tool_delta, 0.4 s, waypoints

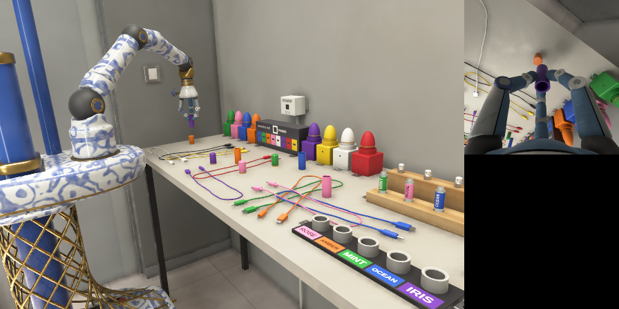R -216 228 1596, 0 100 -1, 87 1 50, 19, tips 0 -16 147, 16 8 148, -16 8 148. Base. Camera 360, -2 26 97, 100 7 0

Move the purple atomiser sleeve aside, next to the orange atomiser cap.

R543502549499501500485t500507497i480494489m521494490 B500500500
